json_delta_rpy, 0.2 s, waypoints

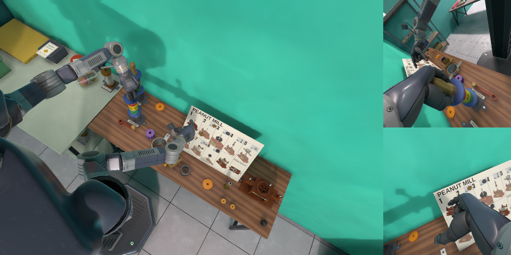R 561 -160 241, 48 60 -65, 78 -63 -1, 62, tips 15 -5 124, 15 99 126, 6 44 74, -10 40 66, -21 39 60. L 549 142 266, 0 0 -100, 42 91 0, 26, tips 16 -26 124, 23 -68 125, 5 -67 125, -10 -43 56, -22 -42 51. Base. Camera 115 -370 1245, 41 14 -90, 50 -86 9

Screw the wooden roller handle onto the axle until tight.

{"right": {"position": {"x": 0.0, "y": 0.0, "z": 0.3}, "grip": 0.65, "thumb": {"thumb_x": -0.1, "thumb_y": -0.3, "thumb_z": 0.3}, "index": {"index_x": 0.0, "index_y": -0.1, "index_z": 0.0}, "middle": {"middle_x": 0.0, "middle_y": -0.4, "middle_z": -0.2}, "ring": {"ring_x": -0.1, "ring_y": -0.1, "ring_z": 0.0}, "little": {"little_x": -0.2, "little_y": 0.1, "little_z": -0.3}}, "left": {"position": {"x": -0.8, "y": -0.3, "z": -0.4}, "rotation": {"roll": -0.1, "pitch": 0.0, "yaw": 17.7}, "grip": 0.29, "thumb": {"thumb_x": 0.0, "thumb_y": 1.7, "thumb_z": 0.0}, "index": {"index_x": 0.0, "index_y": -2.0, "index_z": 0.0}, "middle": {"middle_x": 0.0, "middle_y": -2.0, "middle_z": 0.0}, "ring": {"ring_x": -0.1, "ring_y": -0.3, "ring_z": -0.2}, "little": {"little_x": 0.7, "little_y": 0.8, "little_z": 0.7}}, "base": {"forward": 0.0, "left": -0.1, "turn_left": 0.0}}
